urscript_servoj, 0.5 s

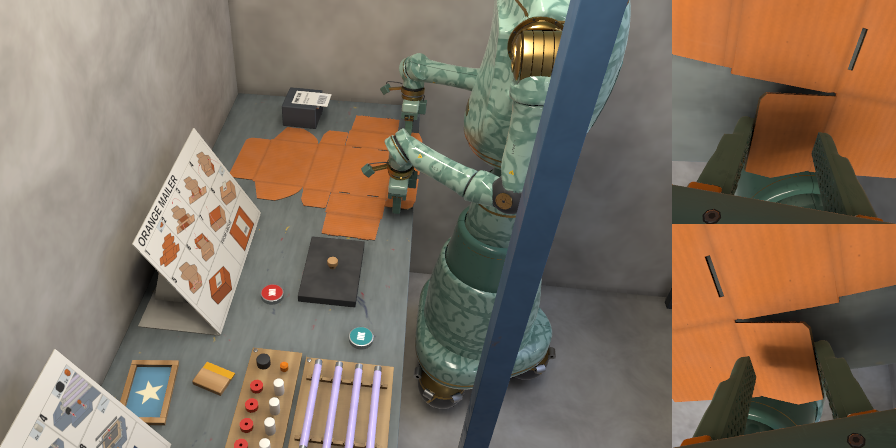R joints -8 1 -4 109 52 -120 47, 297 -187 836, 1 19 -98, -2 -98 -19, 47. L joints -2 13 -25 107 56 -112 64, 300 131 834, 0 -19 -98, -1 -98 19, 47. Torso joints 458. Base. Camera 251 1500 1968, 12 -74 -67, -99 -16 1
servoj([-0.1408, 0.0139, -0.0624, 1.9053, 0.9069, -2.0970, 0.8274]) # right
rq_move(146) # right
servoj([-0.0311, 0.2220, -0.4312, 1.8633, 0.9764, -1.9594, 1.1232]) # left
rq_move(146) # left
set_torso([0.458])
set_base([0.000, 0.000, 0.0000])

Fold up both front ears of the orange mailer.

servoj([-0.1333, -0.0536, -0.0624, 1.9643, 1.0427, -2.1944, 0.9009]) # right
rq_move(150) # right
servoj([-0.0225, 0.1655, -0.4342, 1.9141, 1.0631, -1.9865, 1.1604]) # left
rq_move(151) # left
set_torso([0.459])
